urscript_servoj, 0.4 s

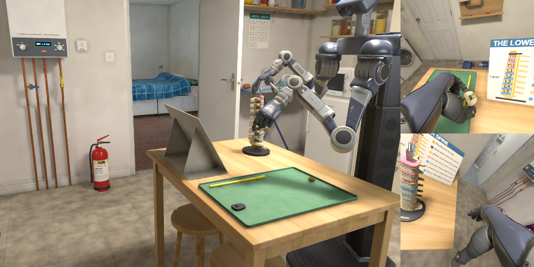R joints 101 60 -56 117 73 -95 0, 352 -422 1038, 0 0 -100, 100 0 0, 96, tips 15 -12 123, 21 106 124, 4 106 125, -13 107 122, -28 104 102. L joints 29 33 -59 113 -7 -102 92, 513 138 958, 37 -29 -88, -61 -79 0, 20, tips 15 -22 124, 15 -70 125, 7 -45 63, -10 -43 56, -22 -42 51. Torso joints 582. Base. Camera 822 1497 1275, -5 -97 -25, -100 5 1
servoj([1.7590, 1.0472, -0.9699, 2.0451, 1.2674, -1.6518, 0.0048]) # right
rq_move(0) # right
set_thumb([0.015, -0.012, 0.123]) # right
set_index([0.021, 0.106, 0.124]) # right
set_middle([0.004, 0.106, 0.125]) # right
set_ring([-0.013, 0.107, 0.122]) # right
set_little([-0.028, 0.104, 0.102]) # right
servoj([0.4992, 0.5810, -1.0299, 1.9717, -0.1185, -1.7772, 1.6057]) # left
rq_move(201) # left
set_thumb([0.015, -0.022, 0.124]) # left
set_index([0.015, -0.070, 0.125]) # left
set_middle([0.007, -0.045, 0.063]) # left
set_ring([-0.010, -0.043, 0.056]) # left
set_little([-0.022, -0.042, 0.051]) # left
set_torso([0.582])
set_base([0.000, 0.000, 0.0000])

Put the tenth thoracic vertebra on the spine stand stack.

servoj([1.7594, 1.0462, -0.9708, 2.0450, 1.2664, -1.6512, 0.0040]) # right
servoj([0.5076, 0.6939, -0.9817, 2.0019, 0.2352, -1.6499, 1.3025]) # left
rq_move(241) # left
set_thumb([0.016, -0.039, 0.120]) # left
set_index([0.017, -0.053, 0.121]) # left
set_ring([-0.010, -0.044, 0.055]) # left
